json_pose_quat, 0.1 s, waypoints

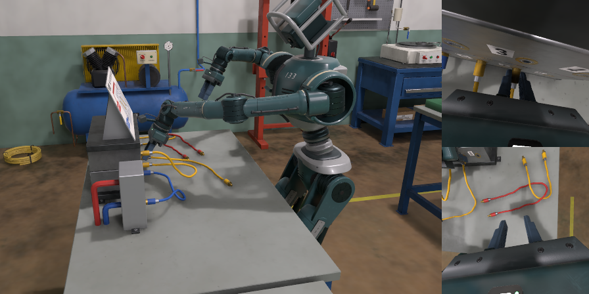R 359 -340 1071, 49 12 -86, 24 -97 0, 36. L 639 -70 918, 51 0 -86, 0 -100 0, 16. Base. Camera 689 1404 1517, -21 -91 -36, -97 23 1
{"right": {"position": [0.359, -0.340, 1.071], "rotation": [0.029, -0.958, -0.116, -0.261], "gripper": 0.036}, "left": {"position": [0.639, -0.070, 0.918], "rotation": [0.001, 0.965, 0.002, 0.264], "gripper": 0.016}, "base": [0.000, 0.000, 0.000]}

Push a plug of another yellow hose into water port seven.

{"right": {"position": [0.361, -0.340, 1.070], "rotation": [0.030, -0.958, -0.115, -0.259]}, "left": {"position": [0.654, -0.069, 0.917], "rotation": [0.005, 0.962, -0.002, 0.274], "gripper": 0.008}}
